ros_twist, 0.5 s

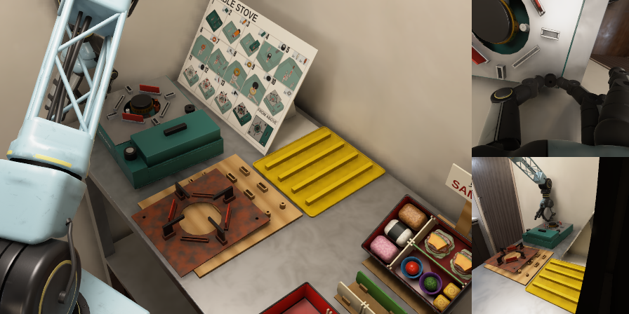R 659 516 96, -1 0 -100, -96 27 1, 21, tips 0 -23 175, 30 112 167, 0 21 177, -30 112 168. Camera -116 -457 969, 61 41 -68, 56 -83 1

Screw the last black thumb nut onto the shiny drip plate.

twist: {linear: {x: 0.000, y: -0.001, z: 0.003}, angular: {x: 0.00, y: 0.00, z: -0.18}}
gripper: {position: 0.006}
thumb: {thumb_x: 0.000, thumb_y: 0.000, thumb_z: 0.000}
index: {index_x: 0.000, index_y: -0.021, index_z: 0.011}
middle: {middle_x: 0.000, middle_y: 0.000, middle_z: 0.000}
ring: {ring_x: 0.000, ring_y: -0.007, ring_z: 0.003}
